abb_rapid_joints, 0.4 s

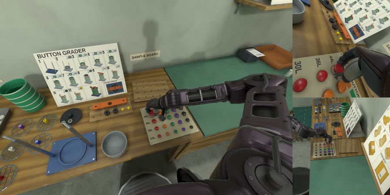R joints 76 64 -110 120 37 -37 48, 427 -172 33, 0 0 -100, 84 55 0, 22, tips 11 21 104, 20 56 105, 5 56 106, -8 36 48, -18 35 43. Torso joints 667. Base. Head -20 51. Camera 122 -29 582, 59 -21 -78, -34 -94 0
MoveAbsJ [75.6,64.3,-109.5,120.4,37.1,-36.5,48.3], vmax, fine, tool0;
g_MoveTo 22.1;
Set_thumb [10.8,21.1,104.2];
Set_index [19.8,55.6,105.4];
Set_middle [4.7,56.0,105.6];
Set_ring [-8.2,35.8,47.7];
Set_little [-18.4,35.1,43.5];
Set_torso [666.5];
Set_base [0.0,0.0,0.0];
Set_head [-20.1,51.0];

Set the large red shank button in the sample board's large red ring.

MoveAbsJ [73.8,63.7,-109.2,119.4,35.2,-35.9,49.4], vmax, fine, tool0;
g_MoveTo 7.7;
Set_thumb [11.1,29.2,102.3];
Set_index [19.2,51.5,104.4];
Set_middle [4.6,52.0,104.3];
Set_ring [-8.3,35.9,47.6];
Set_little [-18.1,35.1,43.4];
Set_head [-19.9,51.0];
